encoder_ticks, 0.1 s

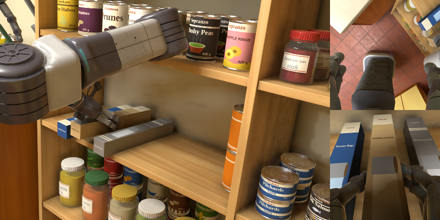R joints 125 50 -127 107 -136 83 23, 647 -388 858, 55 -59 -59, -73 -68 1, 44, tips 0 -31 145, 12 30 146, -12 30 147. L joints 154 1 -115 79 144 -84 153, 562 -62 1122, 0 0 -100, 0 -100 0, 126, tips 0 75 145, 12 -74 147, -12 -74 147. Torso joints 167. Camera -490 -423 1279, 94 -12 -31, -10 -99 9
3465,2620,605,3265,497,2990,2305,44,0,-31,145,12,30,146,-12,30,147,3798,2056,737,2945,3690,1095,3789,126,0,75,145,12,-74,147,-12,-74,147,167

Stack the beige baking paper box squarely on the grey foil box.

3494,2639,625,3279,517,3009,2268,30,0,-18,141,12,21,144,-12,19,144,3798,2056,737,2945,3689,1095,3789,126,0,75,145,12,-74,147,-12,-74,147,167
